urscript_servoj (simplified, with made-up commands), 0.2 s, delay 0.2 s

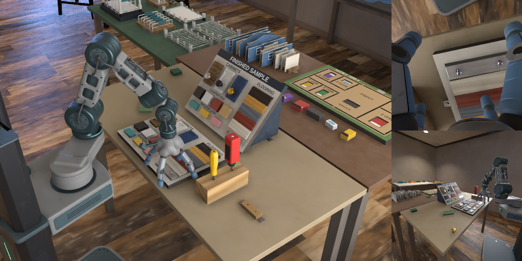R joints -32 88 15 129 0 36 -76, 369 -161 59, 0 0 -100, 94 34 0, 142, tips 0 -82 160, 100 0 155, 0 79 160, -99 0 154. Torso joints 575. Base. Camera -487 -1103 1137, 59 56 -58, 68 -73 -1
servoj([-0.5597, 1.5355, 0.2630, 2.2491, -0.0001, 0.6302, -1.3231])
rq_move(29)
set_thumb([0.000, -0.082, 0.160])
set_index([0.100, 0.000, 0.155])
set_middle([0.000, 0.079, 0.160])
set_ring([-0.099, 0.000, 0.154])
set_torso([0.575])
set_base([0.000, 0.000, 0.0000])

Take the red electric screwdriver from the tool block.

servoj([-0.5595, 1.5354, 0.2401, 2.2464, -0.0002, 0.6558, -1.3232])
rq_move(0)
set_thumb([0.000, -0.089, 0.158])
set_index([0.090, 0.000, 0.158])
set_middle([0.000, 0.089, 0.158])
set_ring([-0.089, 0.000, 0.157])
set_base([0.000, 0.000, 0.0002])
